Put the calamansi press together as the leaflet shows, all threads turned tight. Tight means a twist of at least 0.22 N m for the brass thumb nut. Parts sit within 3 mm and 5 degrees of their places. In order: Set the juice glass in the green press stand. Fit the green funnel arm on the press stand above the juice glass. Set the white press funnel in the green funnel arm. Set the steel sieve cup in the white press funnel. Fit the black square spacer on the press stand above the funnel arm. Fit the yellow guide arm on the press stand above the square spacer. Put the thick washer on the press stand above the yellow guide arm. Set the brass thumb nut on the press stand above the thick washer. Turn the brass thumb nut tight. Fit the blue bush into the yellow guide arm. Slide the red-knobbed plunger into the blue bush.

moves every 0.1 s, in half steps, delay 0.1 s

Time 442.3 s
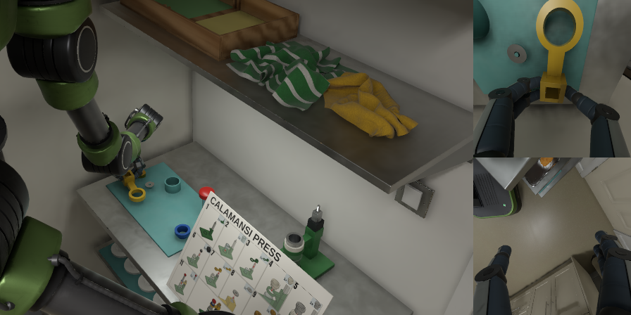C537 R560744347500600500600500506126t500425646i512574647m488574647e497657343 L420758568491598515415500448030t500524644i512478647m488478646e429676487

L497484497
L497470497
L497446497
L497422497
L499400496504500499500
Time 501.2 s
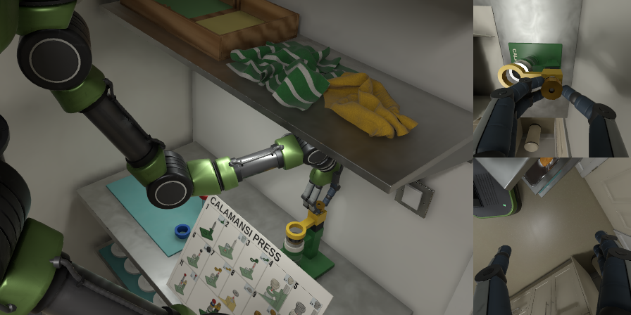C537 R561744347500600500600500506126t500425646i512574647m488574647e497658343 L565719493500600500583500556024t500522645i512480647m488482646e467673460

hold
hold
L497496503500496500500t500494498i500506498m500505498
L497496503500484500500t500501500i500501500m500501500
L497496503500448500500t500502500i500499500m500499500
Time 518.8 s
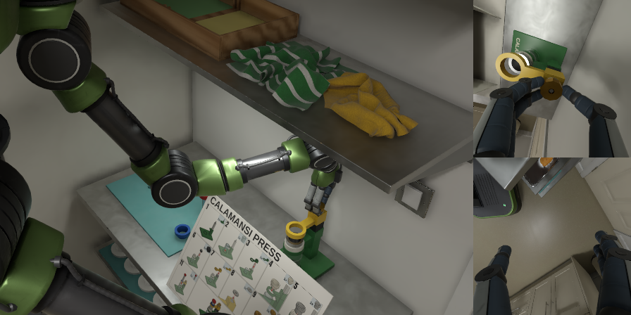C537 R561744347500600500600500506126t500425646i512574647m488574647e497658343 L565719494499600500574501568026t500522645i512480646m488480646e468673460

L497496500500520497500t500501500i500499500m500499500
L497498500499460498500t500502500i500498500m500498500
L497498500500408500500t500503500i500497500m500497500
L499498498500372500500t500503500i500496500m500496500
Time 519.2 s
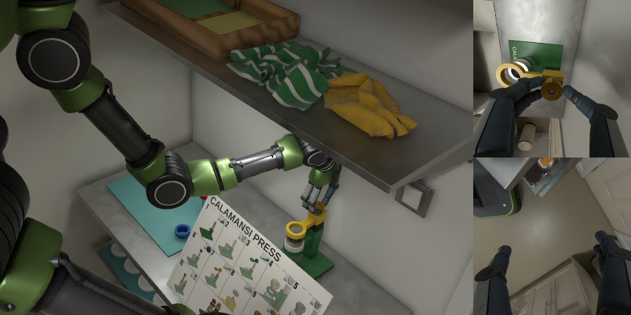C537 R560744347500600500600500506126t500425646i512574647m488574647e497658343 L564719494500600500568500573030t500525645i512478647m488477647e468673460

L499498498502358499500i500497500
L500496500502354499500i500497500m500497500
L498496501502356499500t500496500i500505500m500504500
L497494503502370499500i500505500
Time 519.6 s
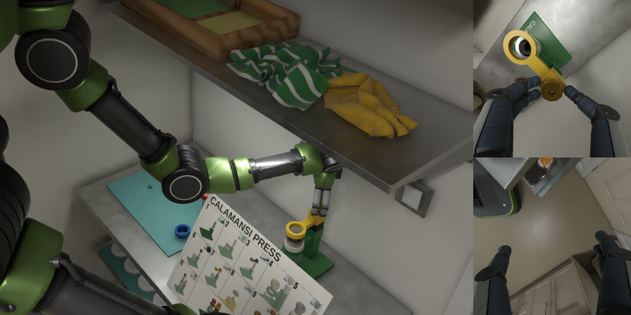C537 R561744347500600500600500506126t500425646i512574647m488574647e497658343 L564719494500600499495501600035t500527645i512475647m488475647e480666460

L496496501503396500500t500496500i500505500m500505500
L496496501501454502500t500496500i500505500m500505500
L497496500501514502500t500499500i500501500m500501500
L497498500500572500500t500495498i500505498m500505498
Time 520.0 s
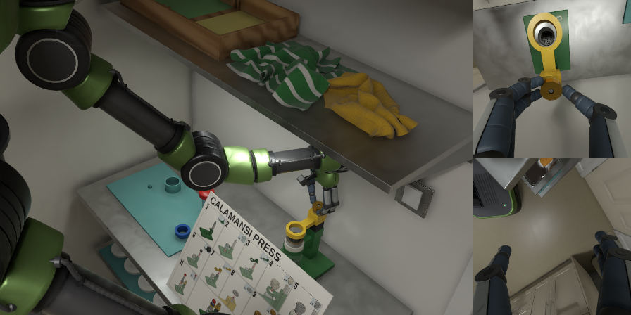C537 R561744347500600500600500506126t500425646i512574647m488574647e497658343 L564719494500600500456500590028t500523646i512479647m488478647e486660461

L497498500500606500500t500490497i500508497m500509497
L497498500500622500500t500487496i500511496m500510497
L497498500500628500500
L499498498500630500500i500510497
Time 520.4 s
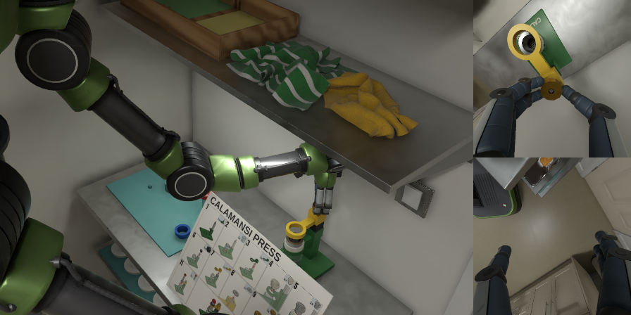C537 R561744347500600500600500506126t500425646i512574647m488574647e497658343 L564719494500600500510501600024t500521645i512480646m488481646e479666459

L497498500502630499500
L497496500502616499500
L497496500500596497500t500488496i500511497
L496496501500564497500
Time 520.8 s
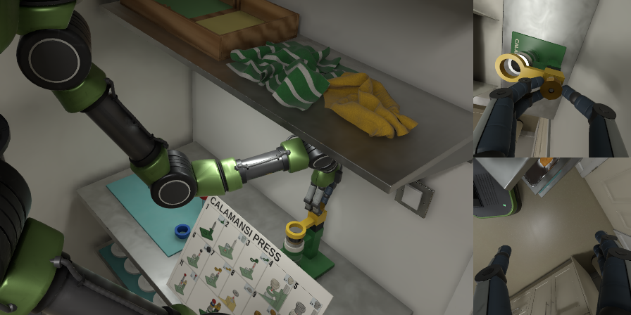C537 R561744347500600500600500506126t500425646i512574647m488574647e497658343 L565719493499600500571501571024t500522645i512479647m488482646e469672460

hold
Lt500489496i500514496m500504499
hold
L494498508500502500500
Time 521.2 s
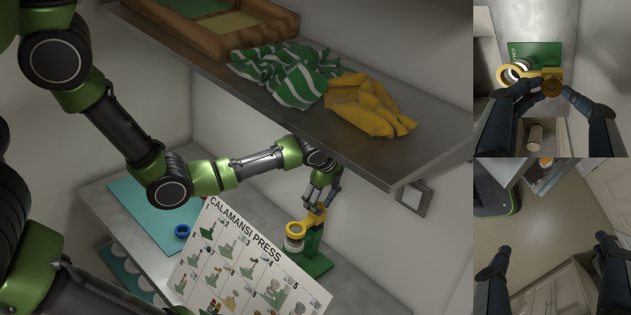C537 R561744346500600500600500506126t500425646i512574647m488574647e497658342 L565719493500600500584500555023t500521645i512478647m488484646e467674460

hold
L494498508500498500500t500494498i500507498m500501499
L494498508500494500500t500501500i500501500m500500499
L492498506500468500500t500502500i500499500m500498500
L491498508500430500500t500503500i500497500m500497500
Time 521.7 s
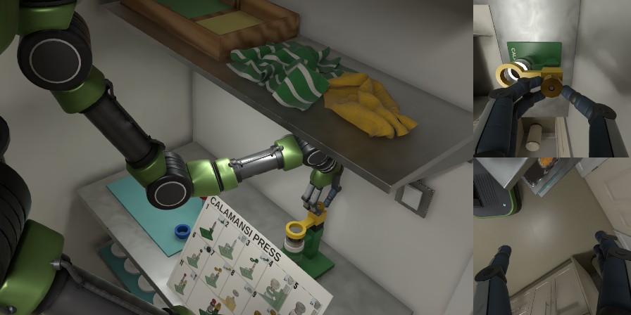C537 R561744346500600500600500506126t500425646i512574647m488574647e497658343 L565719493500600500582500557025t500522645i512477647m488484646e467674460

L491498508500394500500t500503500i500496500m500496500
L494498505500374500500t500504500i500496500m500492500
L497498503500366500500t500504500m500492500
L500498500502366499500t500502500m500492500
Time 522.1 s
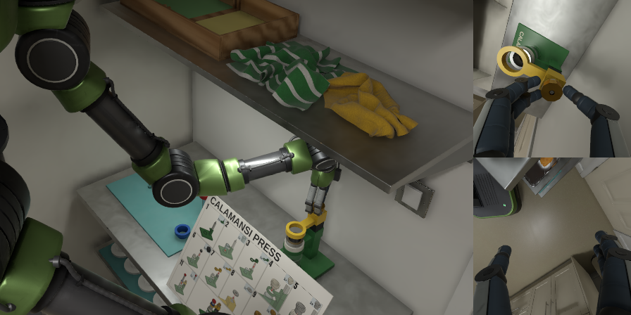C537 R560744347500600500600500507126t500425646i512574647m488574647e497658343 L564719494500600499540501592034t500527645i512473647m488477646e471671459

L500498500503366500500m500497500
L497496500503366500500
L497496500501374502500t500496500i500506499m500504500
L496494501501390502500
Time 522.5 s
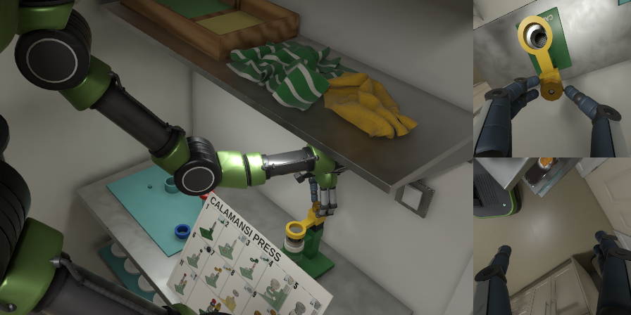C537 R561744347500600500600500507126t500425646i512574647m488574647e497658343 L564719494501600500466500594038t500528645i512473647m488472646e483663460

L496496501500418500500i500506500m500504501
Lt500496500i500505500m500504500
L496498501500490500500i500505500m500504500
L496498501500522500500t500496501i500500499m500505500
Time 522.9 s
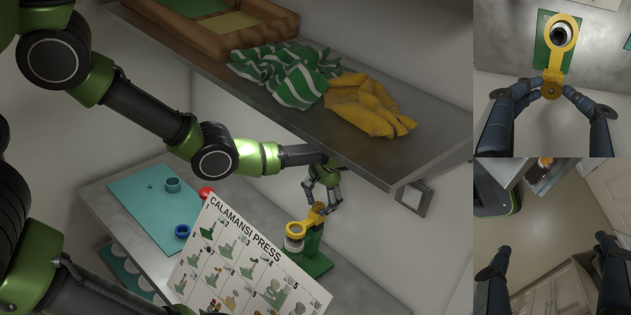C537 R561744347500600500600500506126t500425646i512574647m488574647e497658343 L564719494500600500429500571028t500523645i512479647m488477646e492654463

L497498500500554500500t500501500m500505500
L497498500500580500500t500499500i500503499m500501500
L497498500500600500500t500491497i500510498m500505498
L496498498501608502500t500481493i500516496m500511496
